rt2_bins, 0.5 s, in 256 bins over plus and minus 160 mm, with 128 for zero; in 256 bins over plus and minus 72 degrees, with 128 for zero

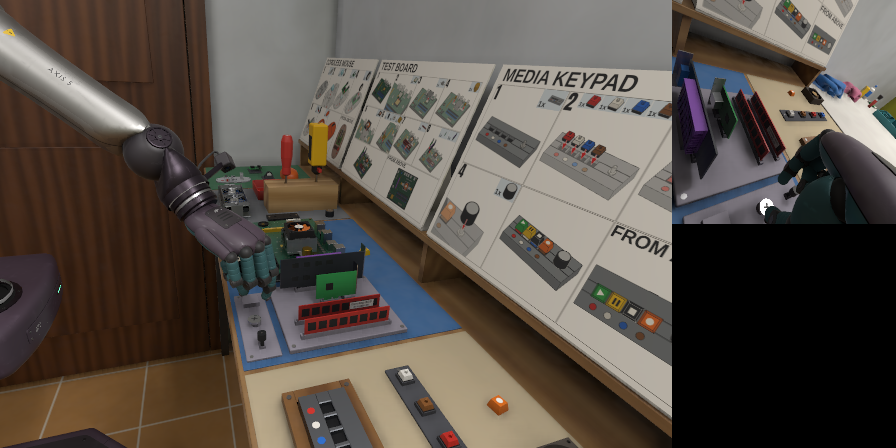R 478 -176 57, 15 -7 -99, 67 -72 16, 14, tips 15 27 124, 15 67 125, 6 44 74, -10 40 66, -21 39 60. Base. Camera 404 -673 372, 34 86 -38, 94 -34 6

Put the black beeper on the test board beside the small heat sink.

0 129 101 121 130 134 119 223 128 127 128 128 130 128 129 128 128 128 128 128 128 128 128 128 128 128
